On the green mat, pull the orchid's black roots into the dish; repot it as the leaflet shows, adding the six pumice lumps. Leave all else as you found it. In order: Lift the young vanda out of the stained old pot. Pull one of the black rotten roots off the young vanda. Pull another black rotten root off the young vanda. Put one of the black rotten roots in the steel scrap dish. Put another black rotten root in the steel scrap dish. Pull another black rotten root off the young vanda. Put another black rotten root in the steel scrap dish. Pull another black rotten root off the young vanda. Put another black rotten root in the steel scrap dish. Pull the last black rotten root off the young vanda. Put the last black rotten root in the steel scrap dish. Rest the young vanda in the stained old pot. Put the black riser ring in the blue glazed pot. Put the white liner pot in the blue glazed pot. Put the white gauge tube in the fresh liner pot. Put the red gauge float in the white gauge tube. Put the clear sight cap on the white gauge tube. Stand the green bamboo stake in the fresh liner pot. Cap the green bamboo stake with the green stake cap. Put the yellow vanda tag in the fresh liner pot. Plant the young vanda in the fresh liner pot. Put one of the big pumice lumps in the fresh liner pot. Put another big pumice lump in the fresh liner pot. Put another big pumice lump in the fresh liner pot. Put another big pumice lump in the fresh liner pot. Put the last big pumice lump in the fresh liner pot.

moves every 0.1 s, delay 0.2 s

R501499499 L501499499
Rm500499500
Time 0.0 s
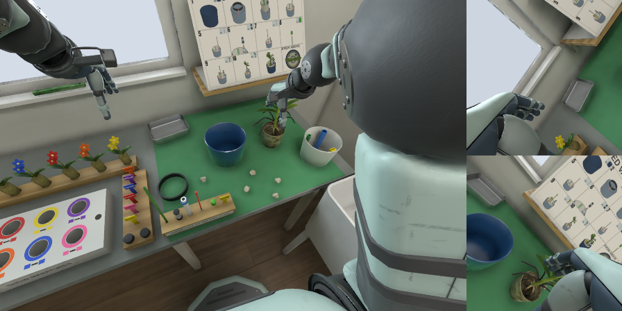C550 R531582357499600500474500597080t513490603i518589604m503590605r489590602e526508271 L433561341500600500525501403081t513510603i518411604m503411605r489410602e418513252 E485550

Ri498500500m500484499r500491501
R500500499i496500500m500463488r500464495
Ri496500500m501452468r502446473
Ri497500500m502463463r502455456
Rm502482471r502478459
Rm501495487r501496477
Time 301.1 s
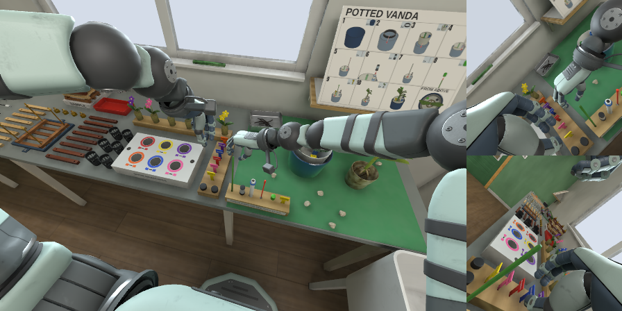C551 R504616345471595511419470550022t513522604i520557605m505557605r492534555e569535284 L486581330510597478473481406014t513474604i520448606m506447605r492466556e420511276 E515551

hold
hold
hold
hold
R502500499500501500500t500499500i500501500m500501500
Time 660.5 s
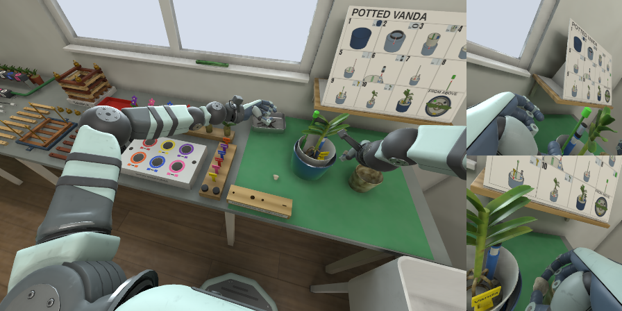C551 R593616347477589540586499551008t515524591i515553592m505537556r492535550e595528264 L537602374591525466465500406021t514484590i514438592m505463563r492466556e436566321 E515551

R490505523507511507500
R488514526505507504500
R491522523
R494524519
R495521514
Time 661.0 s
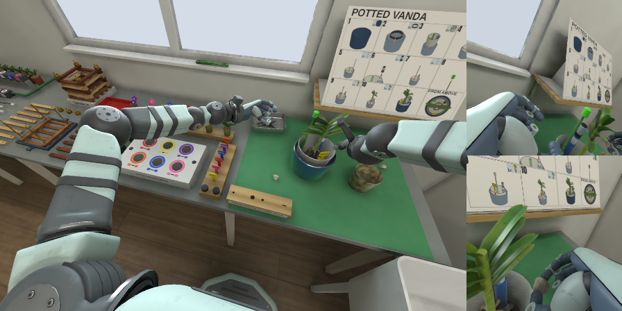C551 R589620358475580554593505535008t515524591i515553592m505537556r492535550e590535274 L537602374591525466465500406021t514484590i514438592m505463563r492466556e436566321 E515551

R497512507
hold
hold
R500499498
Rt500502499i500497499
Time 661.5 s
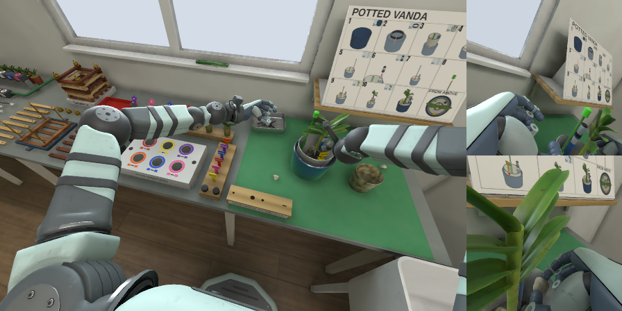C551 R588627363475580555593505536008t515524591i515553592m505537556r492535550e588541279 L537602374591525466465500406021t514484590i514438592m505463563r492466556e435566321 E515551

Rt500501500i500499500
Rt500499500i500501500
hold
Rt500499500i500501500
Rt500498500i500501500
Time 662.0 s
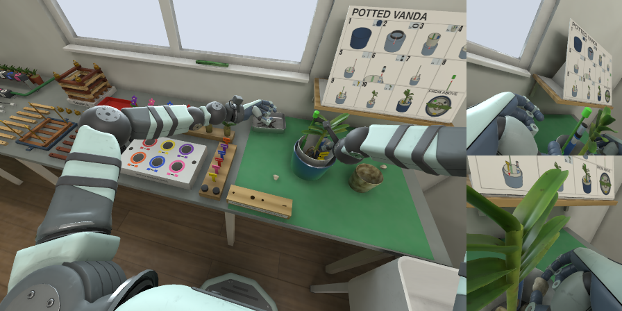C551 R588627363475580555593505536009t515523591i515553592m505537556r492535550e588541279 L537602374591525466465500406021t514484590i514438592m505463563r492466556e435566321 E515551

Rt500496500i500504500
Rt499494500i499508500m500500503r500499503
R500497497t499492500i499510500m500500505r500499504
R502486490t499495500r500499504
R503475481i499504499m500500503r500500503
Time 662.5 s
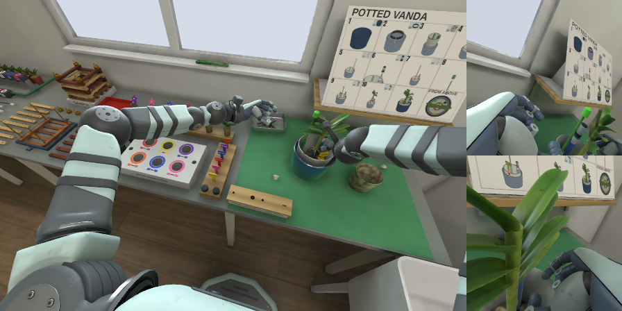C551 R588627363475580555593505536017t514518591i515559592m505537557r492534551e588540279 L537602374590525466465500406021t514484590i514438592m505463563r492466556e435566321 E515551

R495472473498497498500m500500502
R485475469495494496500
R472484472493490493500
R462494476492488491500e482486499
R459501479491488491500
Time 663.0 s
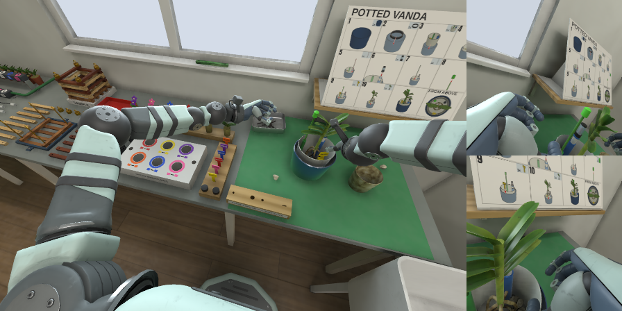C551 R584615351475583549591503541024t513514591i513565591m505537562r492534555e587527269 L537601374590525466465500406021t514484590i514438592m505463563r492466556e435566322 E515551

R460504482490488491500
R463509486490487491500
R466515491491487492500
R469523498491487492500
R473530505491487491500
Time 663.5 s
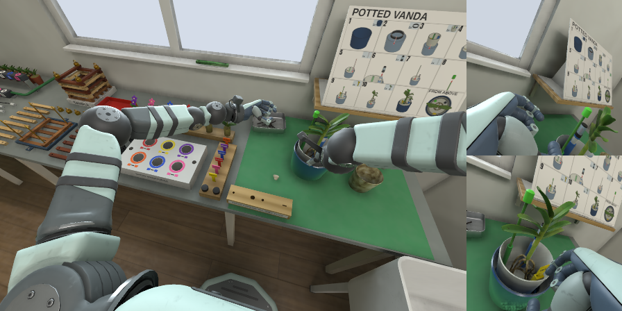C551 R563618341481594528578497562024t513514591i513565591m505537562r492534555e574524274 L537601374591525466465500406021t514484590i514438592m505463563r492466556e436566321 E515551

R476537511491487492500
R478542515491488492500
R480543516492488492500
R481543515492488492500
R486543511494492494500
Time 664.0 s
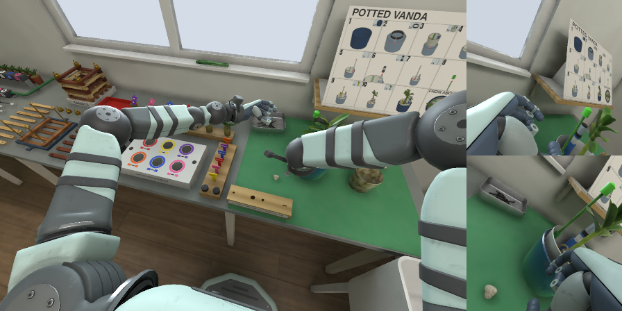C551 R549638346493599508561498580024t513514591i513565591m505537562r492534555e558539287 L537602374591525466465500406021t514484590i514438592m505463563r492466556e436566321 E515551

R492542506497496497500e492542515
R498535502e503537511
R502526499500499500500e504527507
R502513499
hold
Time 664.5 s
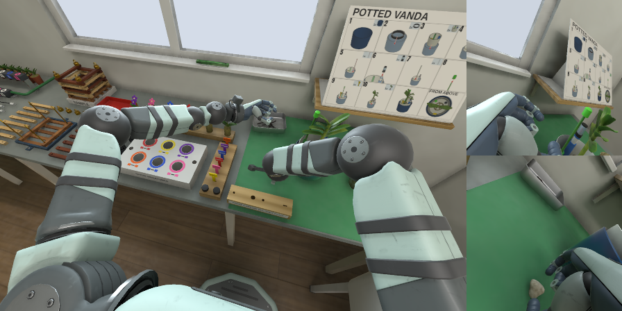C551 R544660350500600499551501586024t513514591i513565591m505537562r492534555e554557294 L537601374591525466465500406021t514484590i514438592m505463563r492466556e436566321 E515551

R500503498m500500502
hold
Rt500501500i500499501
R499501496t500505500i500496501
R499499495
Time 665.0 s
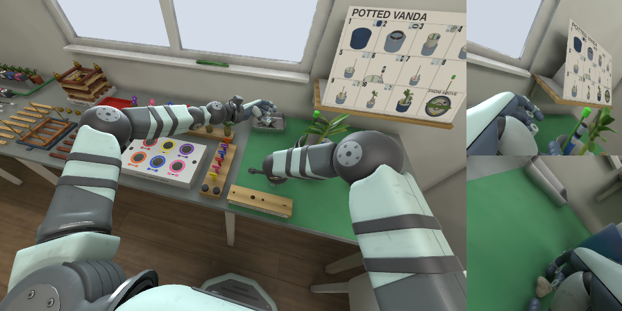C551 R544662351500600500551500586023t513514591i513564591m505536561r492534555e554558295 L537601375591525466465500406021t514484590i514438592m505463563r492466556e436566322 E515551

R499499495i501495500
Rt501502500i501495500
Ri501495500
Rt500502500i500495500
Rt500503500i500495500
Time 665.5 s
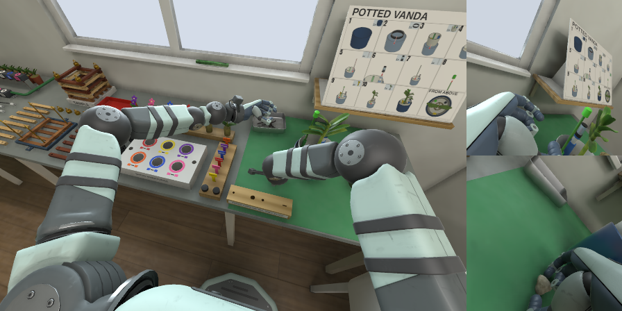C551 R544661349500600500551500586016t514519591i514559591m505537562r492534555e554557294 L537601374591525466465500406021t514484590i514438592m505463563r492466556e436566321 E515551

Rt500503500i500495500
Rt501503500i501495500
Rt501503500i500501500
Rt500500499i500499499
Rt500502498i501497498m500500498r500500499
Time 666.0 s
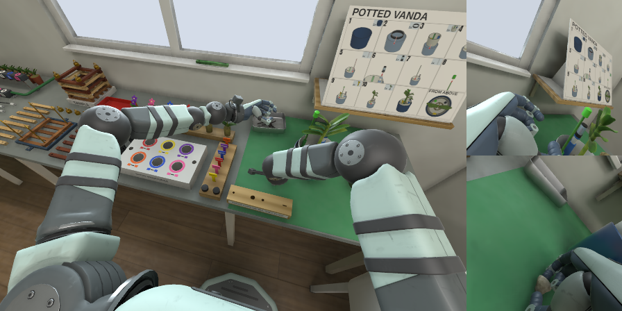C551 R544661349500600500551500586009t514523591i515552592m505536562r492534555e554557294 L537601374591525466465500406021t514484590i514438592m505463563r492466556e436566321 E515551

Rt500501499m500500497r500500497
Rt500502499
Ri500497500m500500497
R501497499m500500497r500500498
R502483498501501500500t500502499r500500498
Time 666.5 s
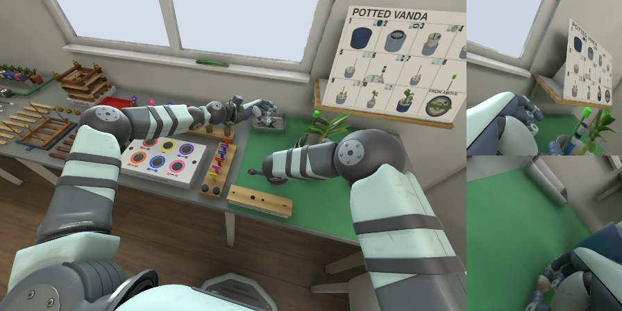C551 R544661349500600499551501586008t514524590i516552591m505537560r492534552e554557294 L537601374591525466465500406021t514484590i514438592m505463563r492466556e436566321 E515551

R503467495m500500498
R507455490502502502500
R511451484503504503500r500501499
R513449481503504503500
R513449481503504503500
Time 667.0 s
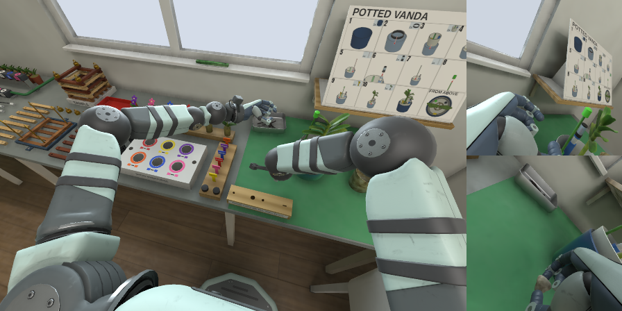C551 R546646346498600502553499585008t514524590i515552592m505537556r492534550e559542288 L537601374591525466465500406021t514484590i514438592m505463563r492466556e436566321 E515551

R514450481503505504500
R516451482504506504500
R521453483505508505500
R527458485507510507500e532480468
R531470490509512509500
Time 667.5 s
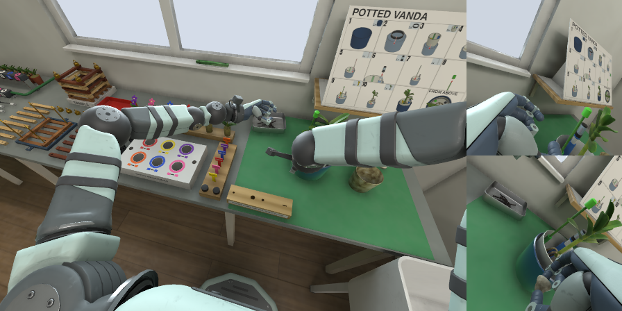C551 R553619337492599510561497579008t514524590i515552592m505537556r492535550e571521272 L537601374591525466465500406021t514484590i514438592m505463563r492466556e436566321 E515551

R532482495509513509500
R532491498509513509500
R531497501509513509500
R531500502510514509500
R531502504510514509500
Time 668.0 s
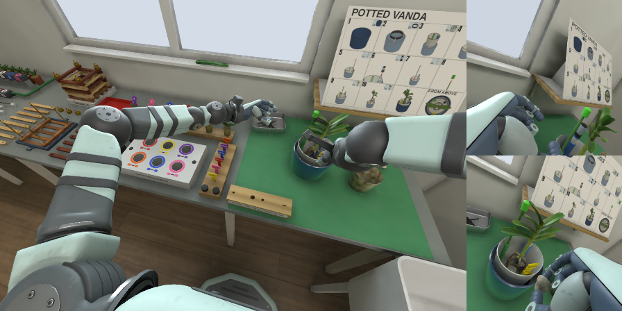C551 R570606335480593529579497562008t514524590i515552592m505537556r492535550e587519260 L537602375591525466465500406021t514484590i514438592m505463563r492466556e436566322 E515551

R530507515509513508500
R528513527509512508500
R522519536507510507500
R516523540505507505500
R507525536504504503500
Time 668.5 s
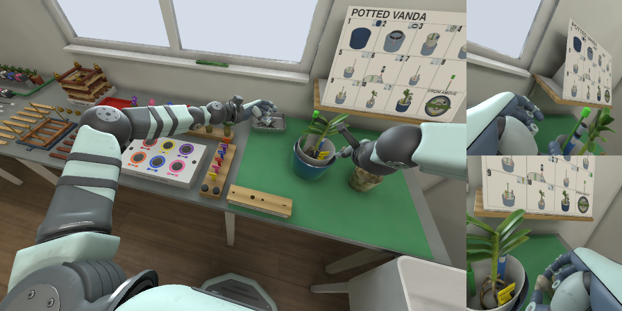C551 R586610345475583550592503540008t514524590i515552592m505537556r492535550e595529264 L537601375591526466465500406021t514484590i514438592m505463563r492466556e436566322 E515551

R500527529
R495526522501501500500
R494523517
R496513509
hold
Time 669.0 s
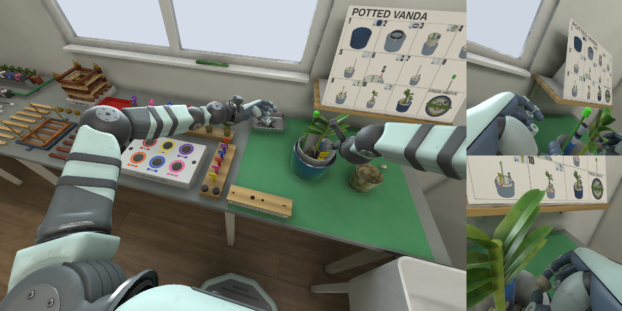C551 R588625362475580555594505535008t514524590i515552592m505537556r492535550e591542278 L537602374590525466465500406021t514484590i514438592m505463563r492466556e435566321 E515551

R499499498
hold
hold
hold
hold
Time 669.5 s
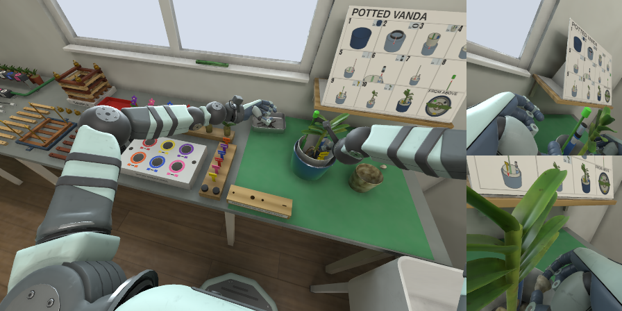C551 R588627363475580555594505535008t514524590i515552592m505537556r492535550e590542278 L537601374591525466465500406021t514484590i514438592m505463563r492466556e435566321 E515551

R499500499
hold
R500499499
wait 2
Rt500501499i500498499
R500498498t501500500i500499500
Rt500499500i500501500
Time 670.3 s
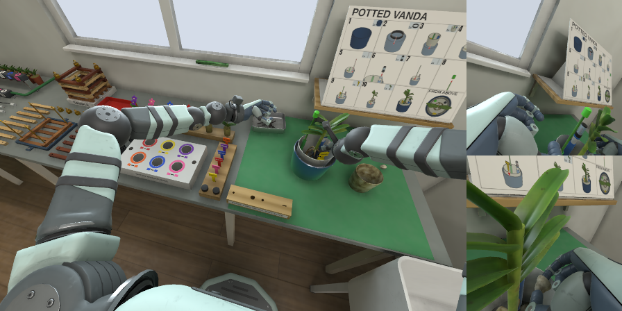C551 R588627363475580555594505535008t514524590i515552592m505537556r492535550e590543279 L537602374590525466465500406021t514484590i514438592m505463563r492466556e435566321 E515551

hold
Rt499498500i500502500
hold
Rt499495500i499506500m500500501r500500501
R500498498t499492501i499509500m500500503r500499503
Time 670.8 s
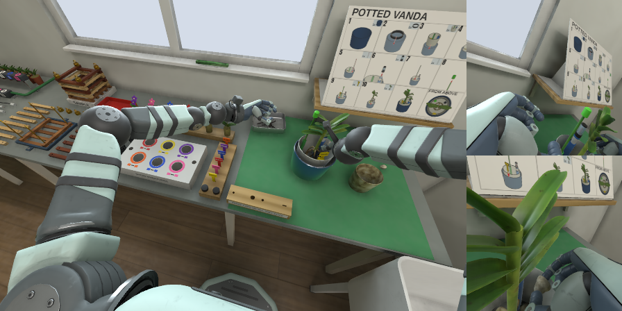C551 R588627363475580555594505535010t514522591i515554592m505537556r492535550e590542278 L537601374591525466465500406021t514484590i514438592m505463563r492466556e435566321 E515551

R502488491t500494500m500500505r500499504
R505477483t500498500r500499504
R507467477500498500500m500500503e515480475
R507462475500495499500r500500502e517479469
R508459477499492498500m500500501e516478465
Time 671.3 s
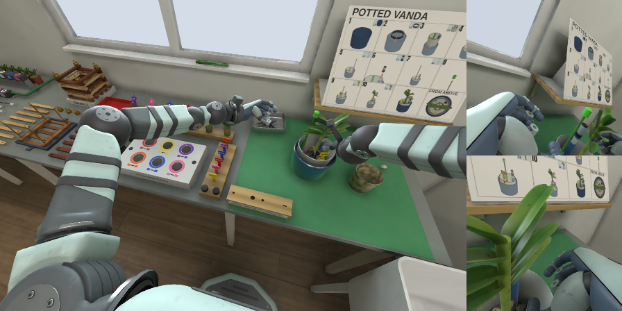C551 R589621358475580555593505535021t514516591i514563592m505536561r492534554e594536271 L537602374590525466465500406021t514484590i514438592m505463563r492466556e435566321 E515551

R509457479498489497500e516480462
R509456480498487496500
R508458481498486496500
R506463484498488496500
R505472488498491497500
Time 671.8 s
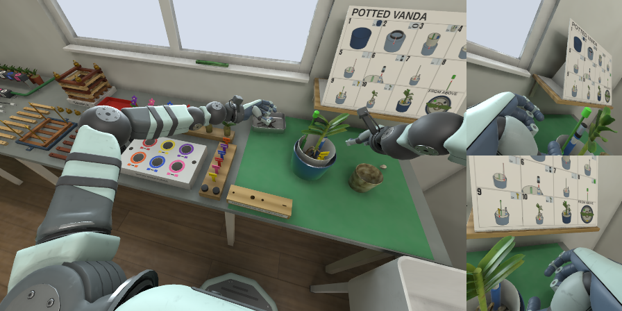C551 R594598347470582548585501552021t514516591i514563592m505536562r492534555e603525249 L537602374590525466465500406021t514484590i514438592m505463563r492466556e435566321 E515551

R502485493
R500495498
hold
R500500499500500500500
hold
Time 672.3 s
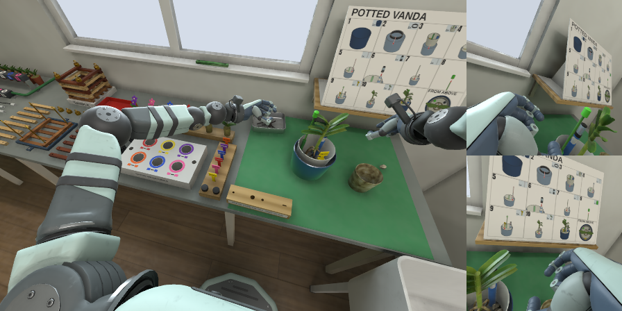C551 R595588343468584543579499561021t514516591i514563592m505536562r492534555e604523243 L537602375590525466465500406021t514484590i514438592m505463563r492466556e436566322 E515551

B501500500
R499499499 B507500500
B519500500
B530500500
B536499501
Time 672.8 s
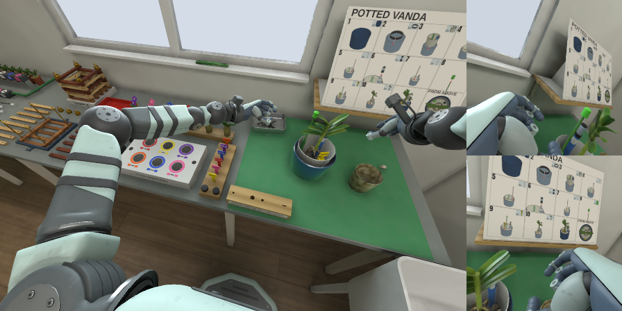C551 R596587343468584543579499561021t514516591i514563592m505536562r492534555e605523246 L537601375591526466465501406021t514484590i514438592m505463563r492466556e436566325 E515551

B536499501
B530500500
B518500500
hold
hold
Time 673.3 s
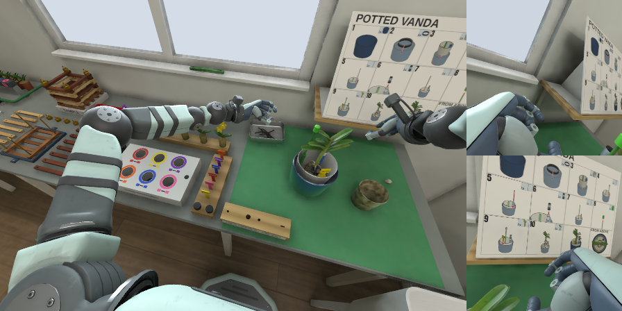C552 R595589342468585542579500561021t514516591i514563592m505536562r492534555e604523240 L537602374590525466465499406021t514484590i514438592m505463563r492466556e434566320 E515551

hold
hold
hold
hold
hold
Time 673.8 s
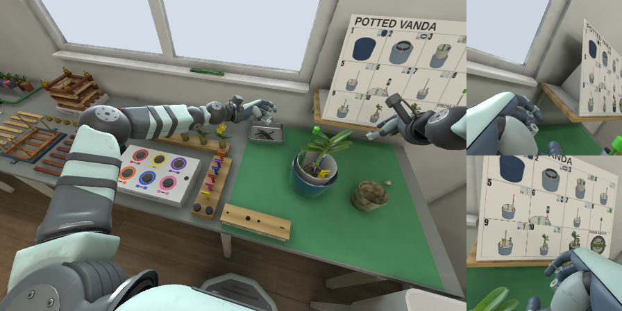C551 R596588343468584543579499561021t514516591i514563592m505536562r492534555e604523243 L537601375590526466465500406021t514484590i514438592m505463563r492466556e436566322 E515551

hold
hold
hold
R508514498497499498500t500498500i500502500
R516528496494498495500
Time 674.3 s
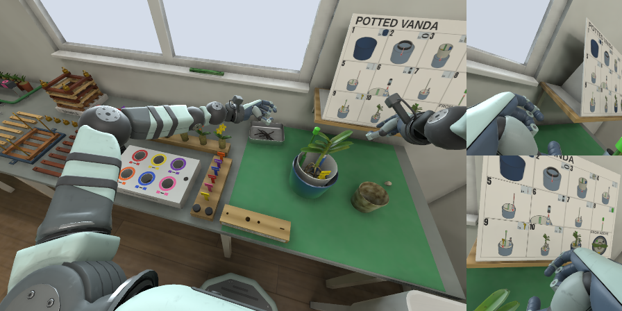C551 R595588343468584543579499561021t514516591i514563592m505536562r492534555e604523243 L537601375591525466465500406021t514484590i514438592m505463563r492466556e436566322 E515551

R522537494492498493500
R526542493491498493500 L500499498
R529543494491498492500
R530542496492498492500
R532541498492498493500
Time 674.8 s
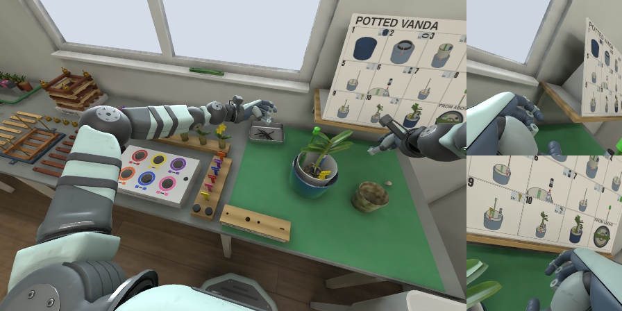C551 R607606340476592530577499564023t514514591i514565592m505536562r492534555e607529249 L537602374590525466465500406021t514484590i514438592m505463563r492466556e435566322 E515551

R534539499492498493500
R537537500493498494500
R538535502493498494500
R540533503493498494500
R540532505493498494500
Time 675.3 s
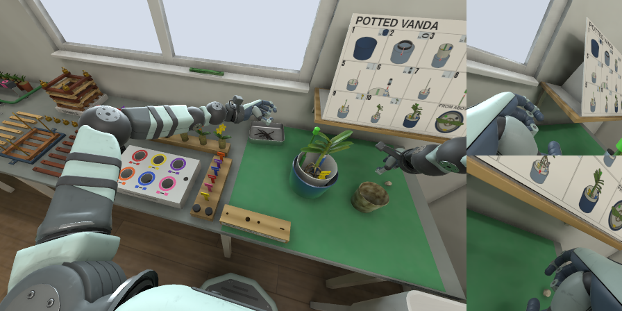C551 R627629339488598515574499567023t514514591i514565592m505536562r492534555e608540259 L537602374590526466465500406021t514484590i514438592m505463563r492466556e435566321 E515551

R540532505494499494500
R538533504494499494500
R529536502496499495500
R518538502498499497500
R508534500
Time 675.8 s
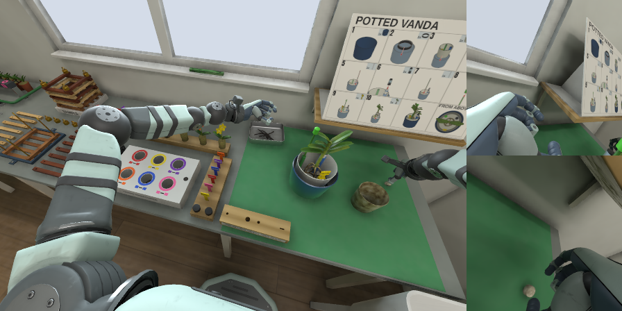C551 R649648341498600501572501569023t514514591i514565592m505536562r492534555e607559271 L537602374590526466465500406021t514484590i514438592m505463563r492466556e435566321 E515551

R501526499
R499513499
R498504499
hold
Ri499501501
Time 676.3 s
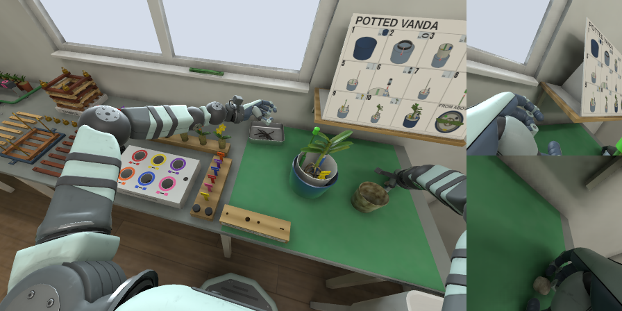C551 R652661342500600501572499570023t514514591i514564591m505536562r492534555e606570274 L537601374591525466465500406021t514484590i514438592m505463563r492466556e435566322 E515551

Rt500501500i500499501
R497501498t500505500i500496501
R496500497t501505500
R496500497i501495500
Ri501495500
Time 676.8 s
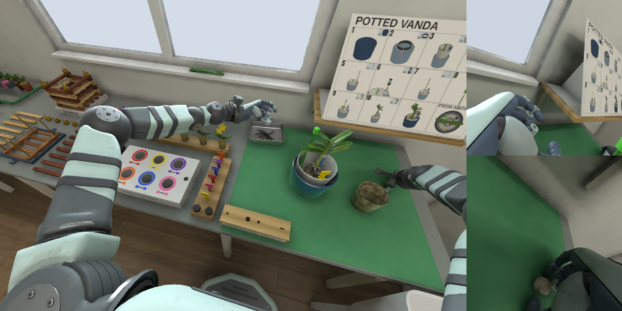C551 R652661342500600501572499570019t513518591i514563591m505536562r492534555e606570274 L537602374590525466465500406021t514484590i514438592m505463563r492466556e435566322 E515551

R497500497499500500500t500502500
Ri500495500
Rt500502500i500495500
Rt500502500
Rt501503500i500501500
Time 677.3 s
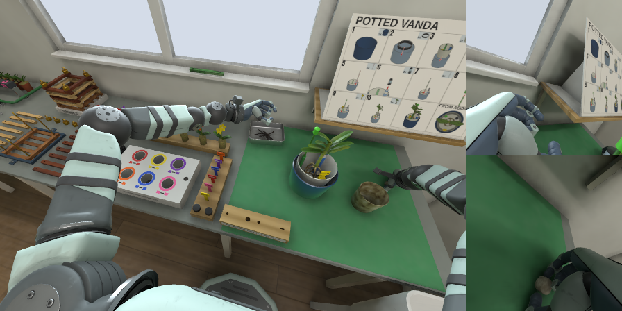C551 R652661342500600500572500570013t514521591i514557591m505536562r492534555e606569274 L537601374590525466465500406021t514484590i514438592m505463563r492466556e435566321 E515551

Rt501503500
Rt500499500i500499500
Rt500501499i501496499m500500499r500500498
Rm500500497
Rt500502499r500500497
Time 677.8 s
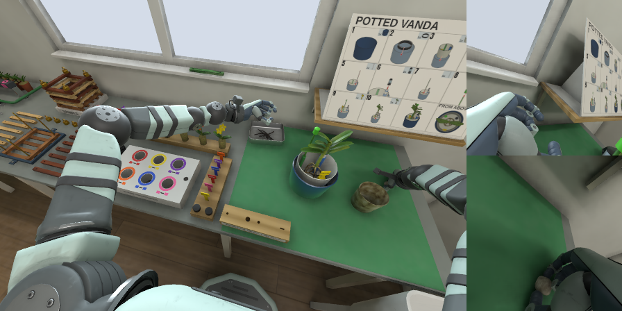C551 R651661342500600500572500570011t514522591i515556591m505537562r492534555e606569274 L537601374590525466465500406021t514484590i514438592m505463563r492466556e435566321 E515551

Rt500503499m500500497
R499496498i500498500m500500497r500500498
R497483498501501500500i500498500r500500498
R492468498502502501500i500498500m500500498
R478462496505504504500t500502500i500497500r500501498
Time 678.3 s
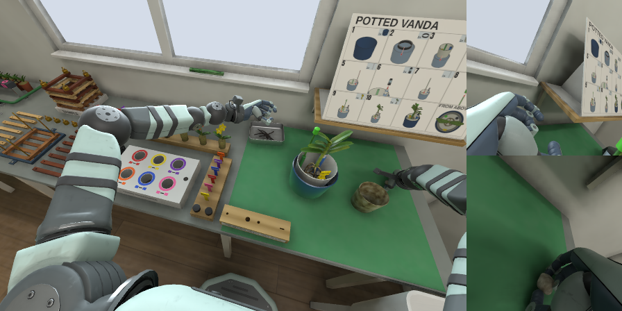C551 R651659341500600500572500569007t514525589i515553590m505537557r492534552e606566273 L537602374590526466465500406021t514484590i514438592m505463563r492466556e435566321 E515551

R465462494508506506500e507464481
R458463494509507507500t500502500i500498500e506467479
R457465494509507507500t500501501i500499501m500500506r500499506e503472482
R457467494509507507500t500503501i500497501e501476483
R456469494509508507500t500504501i500500501
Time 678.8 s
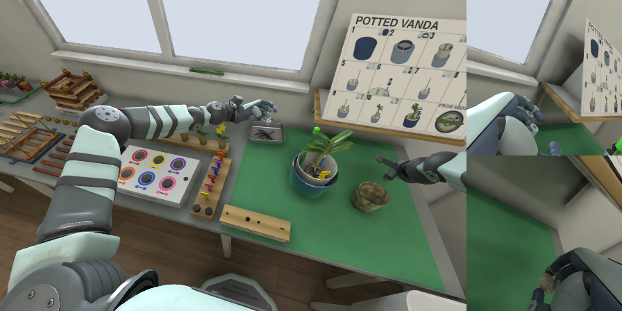C551 R633639340490598515579498561004t514527590i515550591m505536557r492535551e609547263 L537601374590525466465500406021t514484590i514438592m505463563r492466556e435566322 E515551

R454471493510508508500t500501499i500499499r500500501
R452473493511508508500t500502498i500497498m500500499r500500498
R451477493511509508500i501496498m500500498
R450480493511509508500t500503499m500500497r500500497
R450482494511509509500m500500497
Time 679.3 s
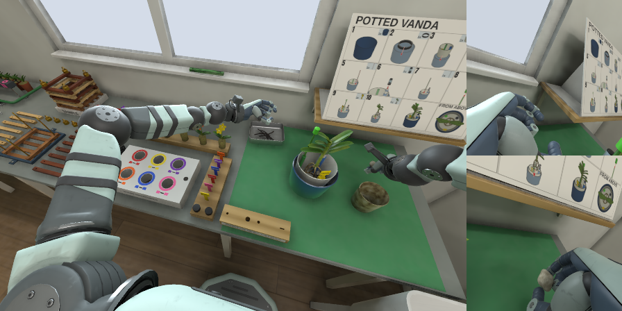C551 R607623338480591537588500547001t515529589i515548591m505536560r492534554e608536256 L537601374590525466465500406021t514484590i514438592m505463563r492466556e435566322 E515551

R452485496510509508500t500501500r500500498
R461500504508507506500t500499501i500500501m500500504r500500503
R472515513505504504500t500502501i500497501e482512532
R484523518t500504501
R493523517501501501500i500496500
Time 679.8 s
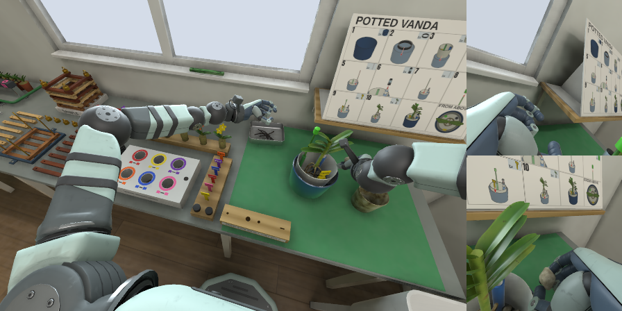C551 R585621340475581554593504536000t515530590i516547591m505536561r492534554e598533266 L537601374591525466465500406021t514484590i514438592m505463563r492466556e436566322 E515551

R497514509t500504500
Rt500504500
Rt500502499i500498499r500500499
Rt501503498i501496498m500500498r500500498
Rm500500497r500500497
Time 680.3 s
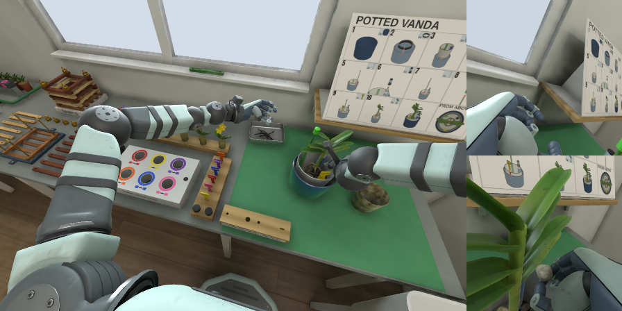C551 R582627344475580555594505535000t514534591i516544592m506536562r492534555e595538272 L537601374590525466465500406021t514484590i514438592m505463563r492466556e435566321 E515551

hold
Rm500500497r500500498
Rm500500497r500500498
Rt500502499
Rr500501499
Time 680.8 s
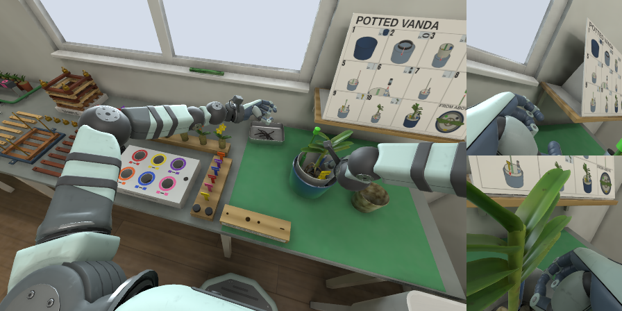C551 R582627344475580555594505535000t515534590i516543592m506537558r492534552e595538272 L537601374590525466465500406021t514484590i514438592m505463563r492466556e435566321 E515551

hold
Ri500498499
Rt500502499
hold
Rt500500499i500500499m500500501
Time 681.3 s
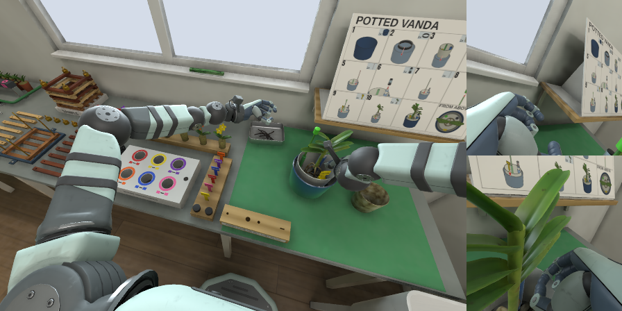C551 R582627344475580555594505535000t515534590i516543592m506536557r492535551e595538272 L537601374591525466465500406021t514484590i514438592m505463563r492466556e435566321 E515551

Rt499493501i499507500m500500502r500500502
R500495496t499484501i498517501r500499504
R502487490t499481500i497521500m500500502r500499504
R505480484t499485500m500500502
R507475480500499500500t500492499m500500504
R510474477500497499500
R515477475499494498500
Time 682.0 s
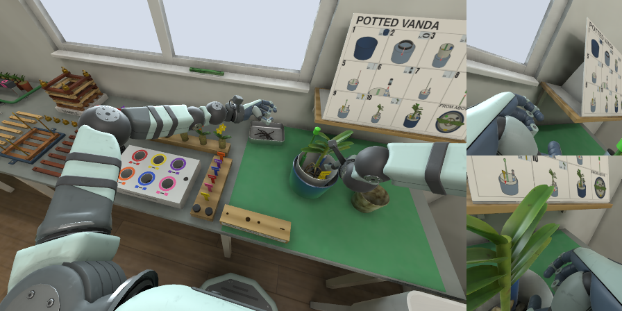C551 R584621339475580555593505535022t513515591i513564592m506536560r492534555e599532264 L537601374590525466465500406021t514484590i514438592m505463563r492466556e435566321 E515551

R518481476498492498500
R516486479498491498500
R512491485499493498500t500501500
R505496493i500499500
hold
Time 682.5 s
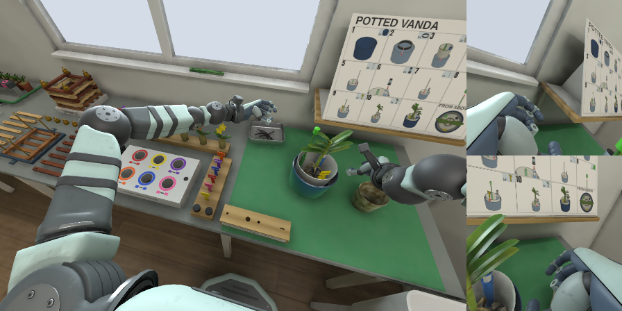C551 R592611328472582550588502547025t514513590i513565591m506536562r492534555e611531243 L537601374590526466465500406021t514484590i514438592m505463563r492466556e435566322 E515551

hold
hold
hold
R500499498
hold
